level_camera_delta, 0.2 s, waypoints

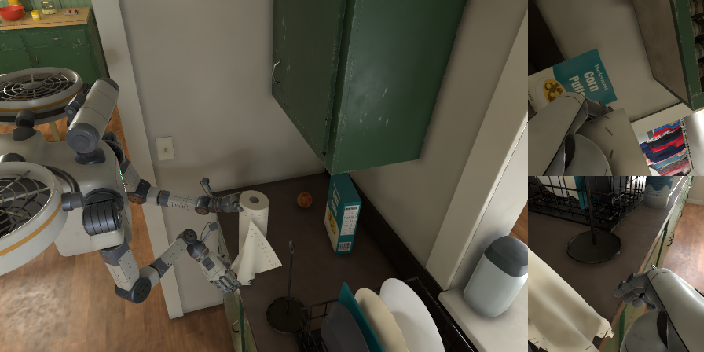R -110 1148 914, 52 81 26, 43 1 -90, 83, tips 15 -2 124, 21 96 125, 3 96 125, -12 97 122, -27 95 107. L -35 927 1064, 60 -33 -73, -78 -4 -63, 90, tips 14 7 123, 20 -100 126, 3 -95 127, -13 -96 122, -29 -106 101. Camera 2107, 0 60 80, 100 -1 0

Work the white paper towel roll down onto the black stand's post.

R531511512500500499499t500500500i500500500m500499500r500500500l500501499 L500499500500500501485t501479502i500507502m501513499r500504500
